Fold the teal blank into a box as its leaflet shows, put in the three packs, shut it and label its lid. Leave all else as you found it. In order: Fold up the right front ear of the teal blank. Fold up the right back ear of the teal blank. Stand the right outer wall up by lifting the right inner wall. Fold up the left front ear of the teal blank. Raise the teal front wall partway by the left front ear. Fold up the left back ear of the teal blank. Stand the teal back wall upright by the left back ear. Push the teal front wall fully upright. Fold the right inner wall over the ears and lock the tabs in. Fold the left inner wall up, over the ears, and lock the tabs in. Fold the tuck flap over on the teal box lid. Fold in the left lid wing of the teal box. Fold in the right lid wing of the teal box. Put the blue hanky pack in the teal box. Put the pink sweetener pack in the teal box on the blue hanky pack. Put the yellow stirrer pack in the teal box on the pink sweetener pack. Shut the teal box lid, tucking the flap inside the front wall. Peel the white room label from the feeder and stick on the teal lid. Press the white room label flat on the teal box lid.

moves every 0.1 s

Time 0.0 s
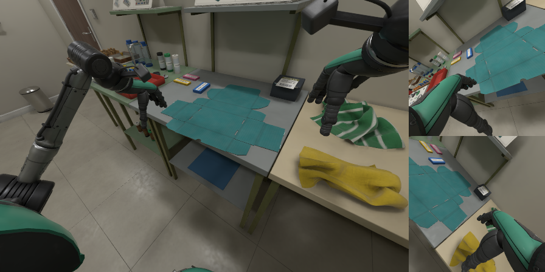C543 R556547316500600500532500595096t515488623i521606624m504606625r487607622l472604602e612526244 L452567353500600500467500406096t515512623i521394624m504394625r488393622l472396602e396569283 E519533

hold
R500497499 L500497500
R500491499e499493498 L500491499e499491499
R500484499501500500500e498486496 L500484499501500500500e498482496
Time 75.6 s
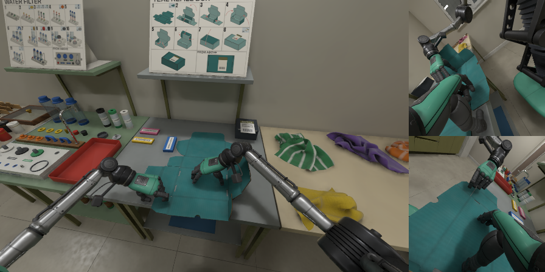C539 R501636340497600502400497509096t515489623i521606624m504607626r487607622l472603603e572589272 L452638321520598499403520509029t516483607i516423608m506456574r490460566l478461560e395588250 E504538

Rt503503501
hold
Rt503504501
Rm498503500
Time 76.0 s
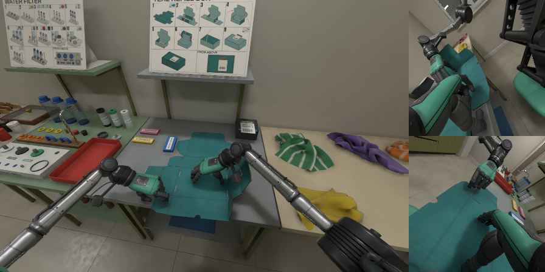C539 R501636340497600502400497509096t515487622i521606624m503609625r487607622l472603603e572589272 L452638321520598499403520509028t516483607i516423608m506456574r490460566l478461560e395588250 E504538

Rt503505501
Rm498501500
Rm498499501 Lt500502500
Rm499499501
Rm499498501
Rm499497501
hold
Rm499496502
Rm499495502
hold
Rm499494502
Rm499493503
Rm500493503
Rm500492503
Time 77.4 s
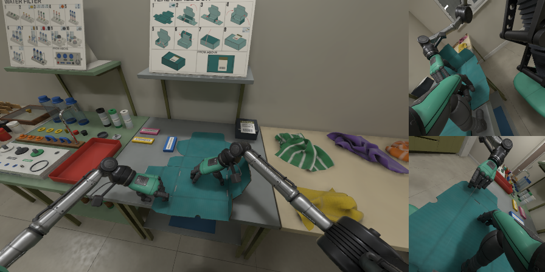C539 R501636340498600502400498509096t516487622i521606624m504609625r487607622l472603603e572589272 L452638321520598499403520509028t516483607i516423608m506456574r490460566l478461560e395588250 E504538

hold
Rt502505501m500492503 Lt499503500
Rm500491503
hold
Rm500490502
hold
Rt501505501
R502514499m500489502
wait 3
Rm500488502
hold
hold
Lt500503500
Rm500487503
hold
Rt500505501
Rm500486503
hold
hold
Rm501486503
Rm501485503
hold
hold
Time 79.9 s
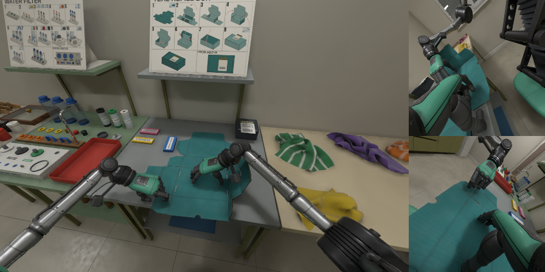C539 R501636340497600502401497510096t515487622i521606624m504608625r487607622l472603603e572589272 L452638321520598499403520509029t516483607i516423608m506456574r490460566l478461560e395588250 E504538

hold
hold
Rm500484502
hold
Rt499505501
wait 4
Rm501484503
L502504502
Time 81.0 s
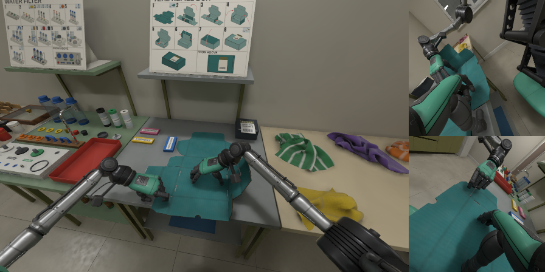C539 R500636340497600502401497510096t515487622i521606624m504607625r487607622l472603603e572589272 L452638321520598499403520509028t516483607i516423608m506456574r490460566l478461560e395588250 E504538

L506502502
L509501502t499503499
Rt499506501 L510501501
Rm501484502 L508499501
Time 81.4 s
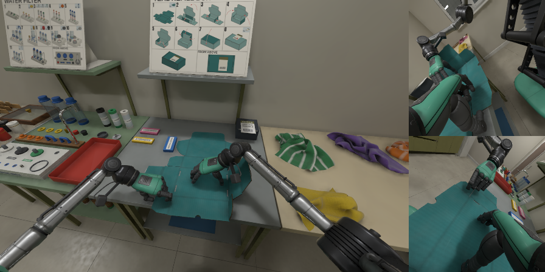C539 R500636339497600502401497510096t516486622i521606624m504607625r487607622l472603603e572589271 L456638321520598499403520509031t515485607i516423608m506456574r490460566l478461560e396589250 E504538

L504495501t500501499
L504491501t500499499
L505489501t500498498
L507487500
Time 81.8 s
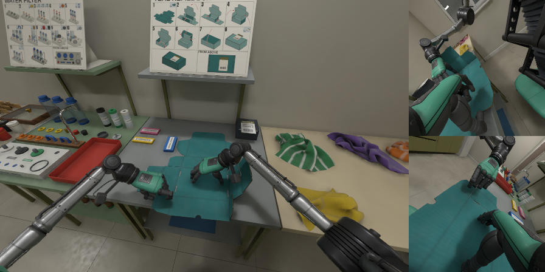C539 R501636339497600502401497510096t515487622i521606624m504605625r487607622l472603603e573589271 L457634321521598499403521509031t516486607i516423608m506456574r490460566l478461560e396588250 E504538

L509486500t500497498
L513485500t500497498
Rm500487503 L518485500
Rm500489503 L522486500t499498498
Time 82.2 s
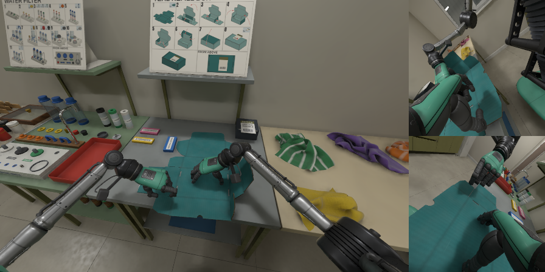C539 R500636340497600502401497510096t514488622i521606624m505603625r487607622l472603603e572589272 L462628320521598498403521510027t516482606i516423608m506456574r490460566l478461560e396588252 E504538

Rm500490503 L523488500t500501500
L524492500
Rt501504501m500491502 L526496499
L527502499
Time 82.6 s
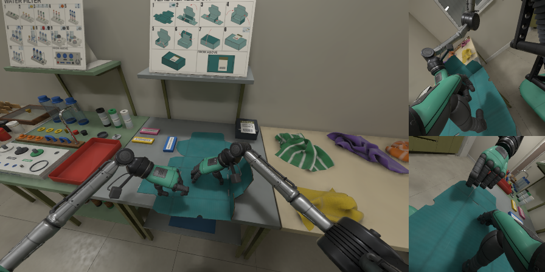C539 R501636340497600502401497510096t514488622i521606624m505603626r487607622l472603603e573589271 L473625319521598498403521510028t516483606i516423608m506456574r490460566l478461560e399590254 E504538

Rm499492502 L526509499
Rm499493502 L523515500
Rt502504501 L520520500
Rm499494502 L515522500
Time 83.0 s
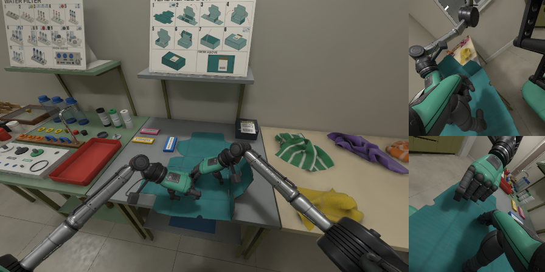C539 R500636340497600502401497510096t514488622i521606624m504603626r487607622l472603603e572589272 L483632318521598498403521510028t516483606i516423608m506456574r490460566l478461560e405593256 E504538

Rm499495502 L509521501
L504516501e508506496
Rm499496502 L502509501
Rt503503501 L495494502500499501500
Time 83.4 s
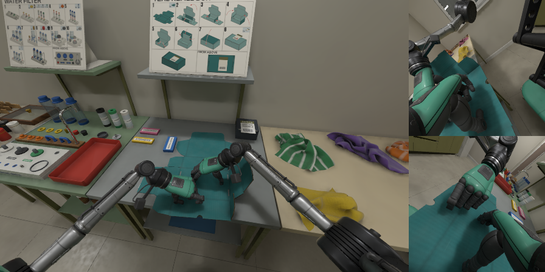C539 R501636340497600502401497510096t514489622i521606624m504604626r487607622l472603603e572589272 L484637318521598498403521510028t516483606i516423608m506456574r490460566l478461560e408596255 E504538

Rm499497502 L485475502500500502500
Rt503503501 L472470499501500506500
Rm499498501 L461481495501500512500
Rt503503501m499499501 L461497491501500514500
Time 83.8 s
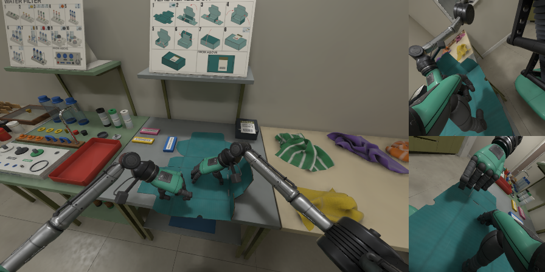C539 R501636340497600502400497509096t514489622i521606624m504604626r487607622l472603603e572589272 L471627316509600500401509510028t516483606i516423608m506456574r490460566l478461560e400590254 E504538

L469510488500500511500
Rm498500501 L482512490500500507500
Rt504503500 L493507496
Rm498501501
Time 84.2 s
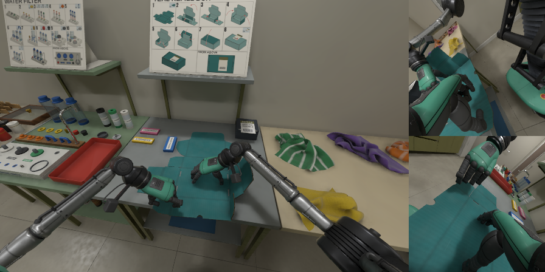C539 R501636340498600502400497509096t514489622i521606624m504604625r487607622l472603603e572589272 L464630313500600501400500510028t516483606i516423608m506456574r490460566l478461560e394587250 E504538

hold
Rt505502501 L500501502
Rm498501502
hold
L500502503
Rm498502501 L500502504
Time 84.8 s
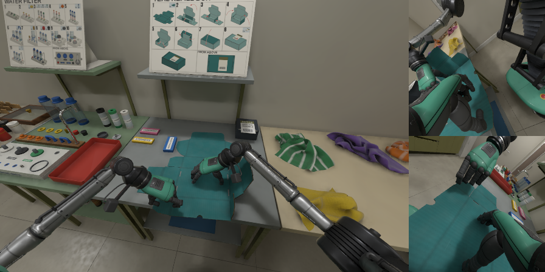C539 R501636340497600502400497509096t514489622i521606624m504604626r487607622l472603603e572589272 L464631313500600501400500510028t516483606i516423608m506456574r490460566l478461560e394587250 E504538

Rt505502501m498503501
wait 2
Rt506502500m498504500
hold
Rm498505500
